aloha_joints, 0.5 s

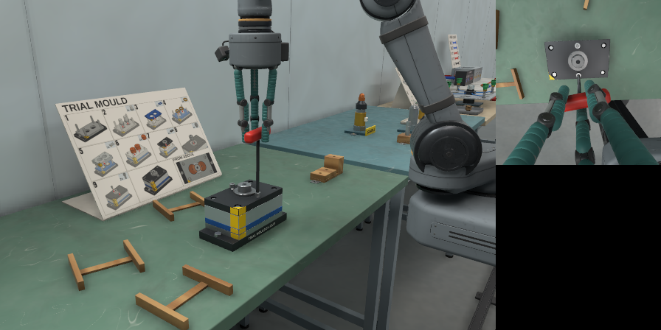R joints -71 49 18 72 -36 109 127, 438 285 224, 0 -1 -100, 65 -76 1, 29. Torso joints 696. Base. Camera -65 922 411, 60 -74 -30, -77 -63 -1
[-1.248, 0.847, 0.311, 1.265, -0.621, 1.904, 2.220, 0.23, 0.696, 0.000, 0.000, 0.000]

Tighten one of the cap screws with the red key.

[-1.221, 0.796, 0.322, 1.161, -0.701, 2.047, 2.249, 0.16, 0.695, 0.000, 0.000, 0.000]
